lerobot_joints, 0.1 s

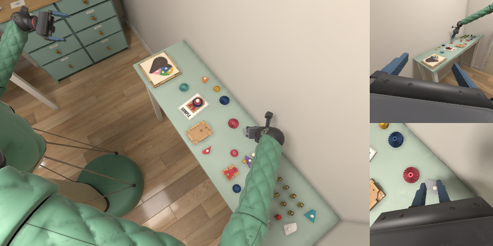R joints 23 68 -43 81 94 -45 -43, 743 -654 69, 41 32 -86, 60 -80 0, 27. L joints -13 22 23 117 106 -73 91, 570 369 268, 49 -87 -7, -82 -43 -37, 110. Torso joints 901. Base. Camera 288 -582 936, 30 23 -92, 59 -81 -1
{"right_j1.pos": 23.4, "right_j2.pos": 67.7, "right_j3.pos": -42.7, "right_j4.pos": 80.7, "right_j5.pos": 93.7, "right_j6.pos": -44.9, "right_j7.pos": -43.1, "right_grip.pos": 24, "left_j1.pos": -12.6, "left_j2.pos": 21.7, "left_j3.pos": 22.9, "left_j4.pos": 116.8, "left_j5.pos": 105.6, "left_j6.pos": -73.3, "left_j7.pos": 91.3, "left_grip.pos": 100, "t1.pos": 901.0, "forward.pos": 0.0, "left.pos": 0.0, "turn_left.pos": 0.0}

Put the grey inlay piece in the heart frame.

{"right_j1.pos": 22.8, "right_j2.pos": 67.2, "right_j3.pos": -42.8, "right_j4.pos": 79.4, "right_j5.pos": 92.8, "right_j6.pos": -43.4, "right_j7.pos": -41.1, "right_grip.pos": 24, "left_j1.pos": -12.6, "left_j2.pos": 21.7, "left_j3.pos": 22.9, "left_j4.pos": 116.8, "left_j5.pos": 105.6, "left_j6.pos": -73.3, "left_j7.pos": 91.3, "left_grip.pos": 100, "t1.pos": 900.9, "forward.pos": 0.0, "left.pos": -0.1, "turn_left.pos": 0.0}
